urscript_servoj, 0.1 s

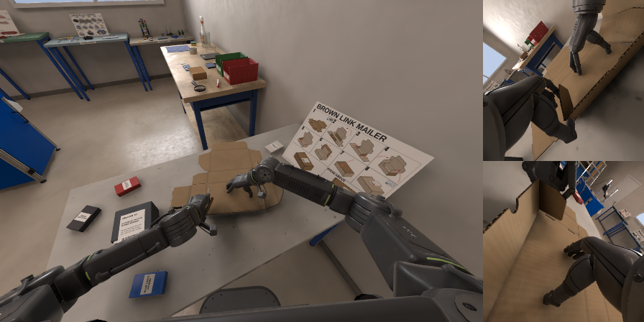R joints 47 31 -69 91 68 -51 -24, 491 -25 13, 2 2 -100, 31 95 3, 81, tips 13 -8 103, 18 90 104, 3 90 105, -10 89 102, -23 88 86. L joints 21 43 -59 133 2 -79 60, 403 102 56, 13 -2 -99, -98 17 -14, 29, tips 13 -11 94, 13 -68 96, 5 -37 61, -8 -34 54, -18 -33 49. Torso joints 739. Base. Camera 128 -6 609, 68 -5 -73, -7 -100 0
servoj([0.8212, 0.5400, -1.1966, 1.5856, 1.1912, -0.8868, -0.4162]) # right
rq_move(0) # right
set_thumb([0.013, -0.008, 0.103]) # right
set_index([0.018, 0.090, 0.104]) # right
set_middle([0.003, 0.090, 0.105]) # right
set_ring([-0.010, 0.089, 0.102]) # right
set_little([-0.023, 0.088, 0.086]) # right
servoj([0.3677, 0.7480, -1.0221, 2.3176, 0.0332, -1.3776, 1.0522]) # left
rq_move(163) # left
set_thumb([0.013, -0.011, 0.094]) # left
set_index([0.013, -0.068, 0.096]) # left
set_middle([0.005, -0.037, 0.061]) # left
set_ring([-0.008, -0.034, 0.054]) # left
set_little([-0.018, -0.033, 0.049]) # left
set_torso([0.739])
set_base([0.000, 0.000, 0.0000])

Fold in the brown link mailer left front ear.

servoj([0.8219, 0.5243, -1.2083, 1.5555, 1.1845, -0.8971, -0.4150]) # right
set_thumb([0.013, -0.006, 0.103]) # right
set_index([0.017, 0.090, 0.104]) # right
set_middle([0.002, 0.090, 0.106]) # right
set_ring([-0.010, 0.090, 0.102]) # right
servoj([0.3493, 0.6750, -1.0188, 2.2982, -0.0035, -1.4134, 1.0250]) # left
rq_move(206) # left
set_thumb([0.014, -0.021, 0.092]) # left
set_index([0.014, -0.058, 0.094]) # left
set_middle([0.005, -0.037, 0.058]) # left
set_ring([-0.008, -0.034, 0.053]) # left
set_little([-0.017, -0.033, 0.047]) # left
set_base([0.000, 0.000, -0.0002])
